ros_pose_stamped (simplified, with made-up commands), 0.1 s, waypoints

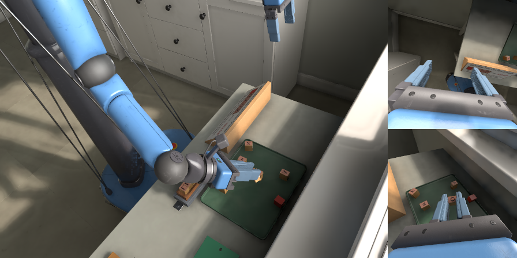R 441 -396 83, 81 22 -55, 42 -87 26, 21. L 582 1 230, 14 -9 -99, -57 -82 -1, 94. Base. Camera 400 -796 737, -12 64 -75, 99 1 -16
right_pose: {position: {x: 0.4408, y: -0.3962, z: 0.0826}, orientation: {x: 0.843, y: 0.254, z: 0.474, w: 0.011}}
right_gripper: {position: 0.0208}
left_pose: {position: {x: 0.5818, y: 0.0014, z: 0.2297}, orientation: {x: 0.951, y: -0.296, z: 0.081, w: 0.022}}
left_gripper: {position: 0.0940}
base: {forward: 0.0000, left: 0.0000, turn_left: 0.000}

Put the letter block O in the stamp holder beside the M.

right_pose: {position: {x: 0.4662, y: -0.4133, z: 0.0919}, orientation: {x: 0.844, y: 0.118, z: 0.518, w: 0.073}}
right_gripper: {position: 0.0000}
left_pose: {position: {x: 0.5822, y: 0.0017, z: 0.2302}, orientation: {x: 0.951, y: -0.296, z: 0.081, w: 0.022}}
base: {forward: 0.0000, left: -0.0004, turn_left: 0.000}
